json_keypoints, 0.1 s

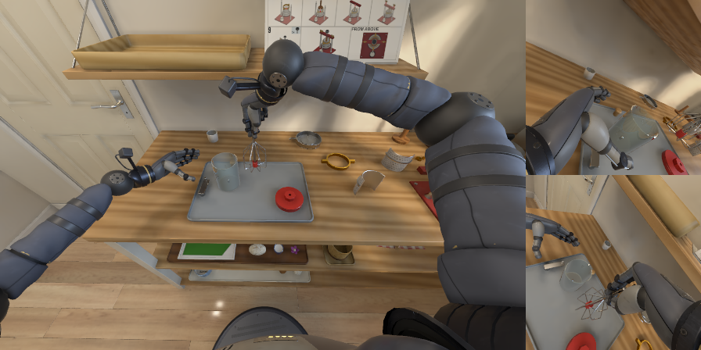R 570 -49 266, 0 0 -100, 94 35 0, 0, tips 15 39 124, 24 51 125, 6 54 126, -10 41 62, -21 39 56. L 615 157 125, 1 -94 -34, -100 -1 0, 96, tips 15 22 117, 21 -115 118, 4 -117 120, -13 -117 115, -29 -113 96. Camera 129 -12 551, 68 -10 -72, -15 -99 0
{"right": {"points": [569.6, -49.0, 385.9, 560.6, -52.4, 265.9, 579.3, -45.5, 265.9], "thumb": [15.2, 39.1, 124.2], "index": [24.3, 51.0, 125.4], "middle": [6.3, 54.0, 125.7], "ring": [-9.5, 41.2, 61.7], "little": [-21.2, 39.4, 56.4]}, "left": {"points": [614.1, 270.0, 166.3, 556.8, 156.9, 125.2, 672.8, 157.7, 125.0], "thumb": [15.0, 21.9, 117.2], "index": [21.0, -115.5, 118.3], "middle": [3.9, -116.6, 119.6], "ring": [-12.6, -116.8, 115.5], "little": [-28.7, -113.4, 95.7]}}

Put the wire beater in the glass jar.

{"right": {"points": [568.9, -20.1, 402.5, 559.4, -23.5, 282.5, 578.2, -16.6, 282.5], "thumb": [15.1, 42.8, 123.0], "index": [23.8, 49.6, 124.9], "middle": [6.1, 51.8, 124.7], "ring": [-9.5, 41.3, 61.5], "little": [-21.0, 39.3, 56.8]}, "left": {"points": [614.4, 270.2, 165.8, 557.1, 157.1, 124.8, 673.1, 157.9, 124.5], "thumb": [15.0, 22.7, 118.0], "middle": [3.9, -117.2, 119.4], "ring": [-12.6, -116.6, 115.4], "little": [-28.7, -113.4, 95.8]}}
